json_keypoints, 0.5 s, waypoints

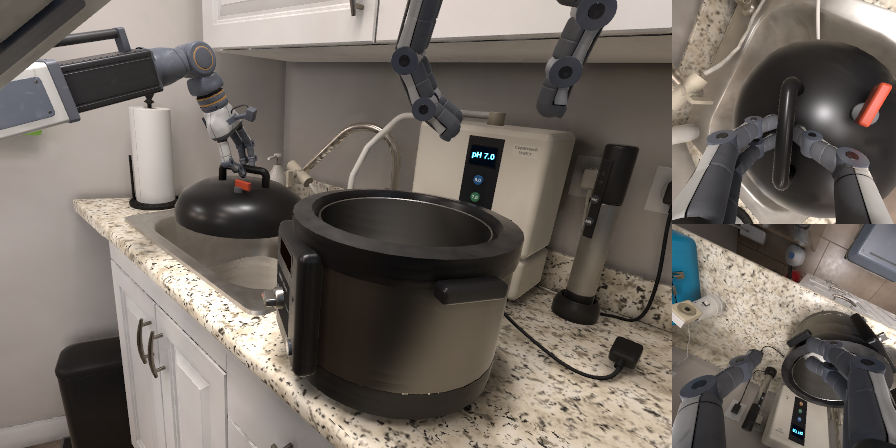R 465 -416 1286, 31 -13 -94, -40 88 -26, 48, tips 0 -33 145, 12 32 147, -12 32 146. L 686 246 1107, 44 -5 -90, -79 -50 -36, 9, tips 0 15 144, 12 -12 146, -12 -11 146. Camera 187 -543 1286, 68 66 -31, 71 -70 7
{"right": {"points": [427.5, -400.7, 1399.0, 478.6, -446.2, 1294.8, 451.9, -386.6, 1277.6], "thumb": [0.0, -32.9, 145.2], "index": [11.5, 31.9, 146.7], "middle": [-11.5, 31.6, 146.2]}, "left": {"points": [633.1, 252.1, 1214.3, 674.0, 239.0, 1101.3, 697.1, 253.5, 1111.8], "thumb": [0.0, 15.1, 144.0], "index": [11.5, -12.1, 146.2], "middle": [-11.5, -10.5, 146.1]}}

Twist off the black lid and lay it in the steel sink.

{"right": {"points": [427.4, -401.0, 1398.9, 478.6, -446.6, 1294.8, 451.6, -386.6, 1277.4], "thumb": [0.0, -33.1, 145.2], "index": [11.5, 32.6, 146.5], "middle": [-11.5, 31.7, 146.2]}, "left": {"points": [703.6, 288.8, 1098.0, 748.2, 278.4, 986.6, 764.0, 288.4, 993.8], "thumb": [0.0, -19.6, 121.4], "index": [11.5, 17.2, 130.0], "middle": [-11.5, 18.5, 128.9]}}
